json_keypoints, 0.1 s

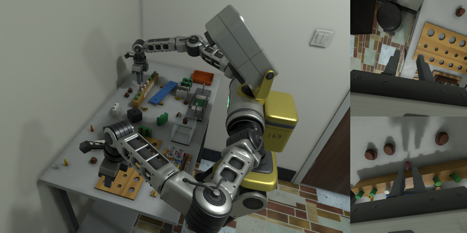R 589 -367 67, 0 0 -100, -7 -100 0, 18. L 438 360 171, 21 0 -98, 0 -100 0, 37. Base. Camera 179 792 833, 13 -76 -64, -97 -22 6
{"right": {"points": [589.6, -366.8, 186.8, 590.5, -348.3, 66.7, 587.9, -386.3, 66.8]}, "left": {"points": [412.9, 359.7, 288.3, 437.9, 331.4, 170.8, 437.6, 388.7, 170.9]}, "base": [0.0, 0.0, 0.000]}

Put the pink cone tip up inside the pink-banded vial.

{"right": {"points": [589.8, -363.6, 170.2, 590.8, -349.2, 50.1, 588.7, -379.2, 50.3]}, "left": {"points": [413.2, 359.6, 288.1, 438.1, 331.3, 170.7, 437.9, 388.6, 170.8]}}
